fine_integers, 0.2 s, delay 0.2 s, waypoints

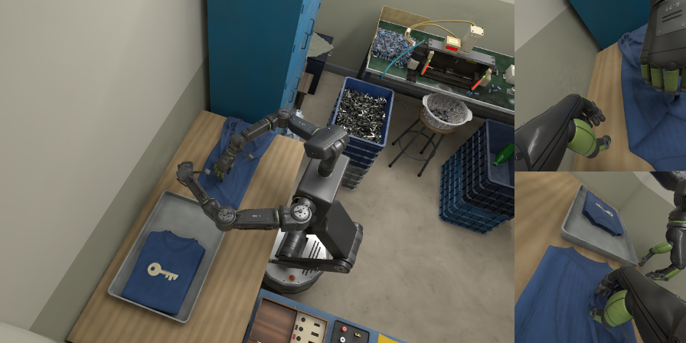R 493 37 869, 0 0 -100, 28 96 0, 24, tips 15 27 125, 21 67 126, 4 66 125, -13 67 122, -28 69 109. L 641 154 911, 1 0 -100, -56 83 0, 26, tips 15 -26 124, 21 -68 125, 4 -67 126, -13 -68 121, -28 -70 109. Base. Camera 50 928 2490, 16 -52 -84, -90 -42 9
49325,3698,86919,-4465,-31096,-11,2401,1487,2749,12456,2119,6665,12578,404,6637,12531,-1269,6701,12177,-2761,6908,10894,64116,15399,91072,-9102,30014,-35,2622,1490,-2619,12414,2099,-6765,12513,436,-6717,12553,-1290,-6777,12129,-2758,-6979,10908,0,0,0

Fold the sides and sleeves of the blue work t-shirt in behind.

49806,5028,85419,-3270,-31310,-52,2206,1487,2849,12456,2115,6659,12579,404,6536,12531,-1269,6601,12177,-2750,6988,10891,64177,15479,91002,-9054,29976,34,2624,1469,-2547,12403,2107,-6854,12488,442,-6707,12542,-1289,-6782,12126,-2739,-6953,10906,15,4,-1
